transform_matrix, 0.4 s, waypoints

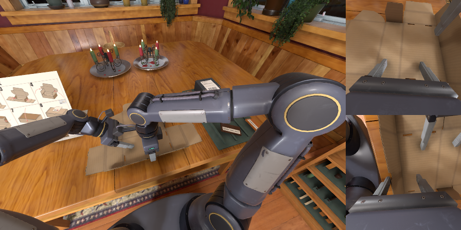R 317 -17 840, 4 3 -100, 100 0 4, 71. L 435 68 792, 1 -68 -73, -100 -1 0, 90. Base. Head -17 46. Camera 47 -23 1298, 66 -20 -72, -29 -96 0
right matrix: -0.001 0.999 0.040 0.317 1.000 0.000 0.029 -0.017 0.029 0.040 -0.999 0.840; gripper: 0.071
left matrix: 0.007 -1.000 0.009 0.435 -0.732 -0.011 -0.682 0.068 0.682 -0.002 -0.732 0.792; gripper: 0.090
base: 0.000 0.000 0.000
head: -0.298 0.804

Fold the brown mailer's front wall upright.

right matrix: 0.031 0.997 -0.073 0.363 0.928 -0.001 0.372 -0.021 0.371 -0.079 -0.925 0.820; gripper: 0.070
left matrix: -0.002 -1.000 -0.002 0.431 -0.744 0.003 -0.668 0.067 0.668 0.001 -0.744 0.781
head: -0.295 0.804
